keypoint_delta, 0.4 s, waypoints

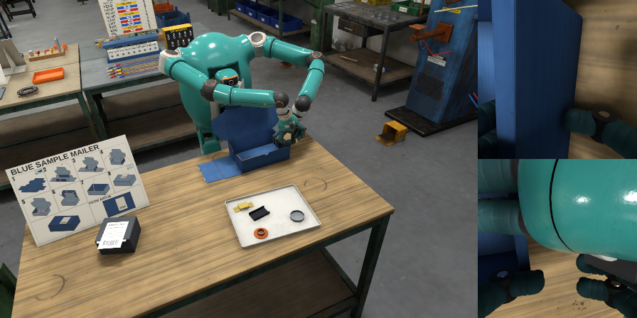R 189 834 1238, 27 96 10, 89 -29 36, 24, tips 0 -19 125, 12 23 130, -12 23 130. L 136 897 1290, -44 89 -12, 82 45 36, 11, tips 0 14 128, 12 -14 131, -12 -14 131. Base. Camera 1739, -4 59 80, 100 7 0

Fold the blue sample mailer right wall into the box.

R499516499486505496519492509t500480513i500500500m500500501 L499498498491495495508504503t500496498i500501500m500501499 B500500500
